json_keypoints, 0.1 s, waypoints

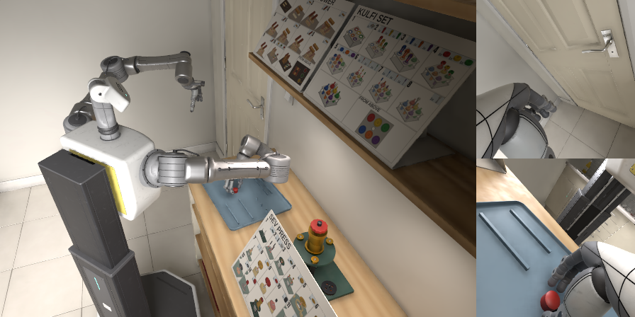R 484 -249 25, 0 0 -100, -95 31 0, 35, tips 14 25 134, 26 76 135, 7 77 135, -11 44 72. L 661 83 319, 0 0 -100, -94 -35 0, 104, tips 9 10 133, 25 -112 135, 6 -113 135, -11 -113 131. Base. Camera -556 -848 1083, 70 40 -59, 49 -87 1
{"right": {"points": [483.8, -248.9, 144.9, 510.3, -257.8, 25.0, 457.8, -240.8, 24.8], "thumb": [14.4, 25.3, 133.8], "index": [25.7, 76.4, 135.4], "middle": [7.1, 76.9, 135.1], "ring": [-10.6, 43.5, 71.6]}, "left": {"points": [661.1, 82.5, 438.5, 602.9, 61.3, 318.6, 719.0, 104.0, 318.5], "thumb": [8.8, 9.9, 133.1], "index": [24.9, -112.5, 134.8], "middle": [6.5, -112.6, 135.3], "ring": [-11.4, -113.2, 131.3]}, "base": [0.0, 0.0, 0.000]}

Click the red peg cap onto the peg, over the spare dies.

{"right": {"points": [484.0, -249.0, 144.9, 507.5, -256.9, 25.0, 460.9, -241.8, 24.9], "thumb": [14.9, 28.8, 133.8], "index": [25.7, 72.0, 135.4], "middle": [7.1, 73.0, 135.1], "ring": [-10.7, 43.7, 70.6]}, "left": {"points": [661.5, 81.7, 438.5, 602.7, 62.0, 318.6, 719.4, 102.9, 318.4]}, "base": [0.3, 0.9, 0.000]}
